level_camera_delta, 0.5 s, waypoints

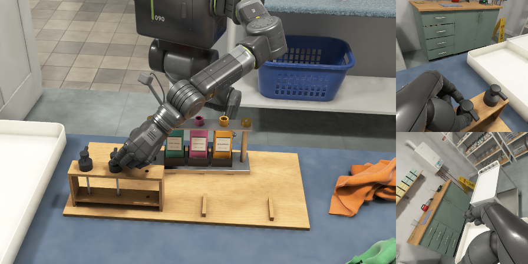R -409 397 1275, 15 18 -97, -98 17 -12, 96, tips 15 -12 123, 21 106 124, 4 106 125, -13 107 122, -28 104 102. L -174 774 953, -62 76 20, 31 1 95, 3, tips 16 -33 124, 16 -58 125, 6 -44 66, -9 -40 59, -21 -40 53. Base. Camera 933, 2 59 81, 100 -3 0

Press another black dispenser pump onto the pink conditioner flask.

R500500500500500500500 L500438500500500500497t501490497i501509497m500499496r499499498l500499499 B500500500
